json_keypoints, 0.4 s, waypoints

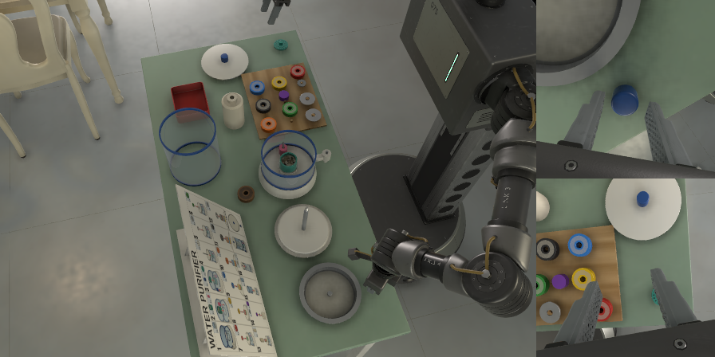R 445 -450 942, 33 5 -94, 12 -99 -1, 51. L 362 414 751, 0 0 -100, -76 -65 0, 43. Camera 750 748 2077, -12 -47 -87, -97 25 0
{"right": {"points": [405.0, -455.8, 1055.4, 440.7, -414.8, 942.6, 449.4, -485.4, 942.2]}, "left": {"points": [362.3, 413.5, 871.3, 338.0, 393.4, 751.4, 385.6, 433.9, 751.2]}}

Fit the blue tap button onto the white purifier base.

{"right": {"points": [405.0, -456.0, 1055.3, 440.7, -415.1, 942.6, 449.4, -485.6, 942.2]}, "left": {"points": [362.2, 413.4, 857.0, 338.2, 393.2, 737.0, 385.8, 433.7, 736.9]}}
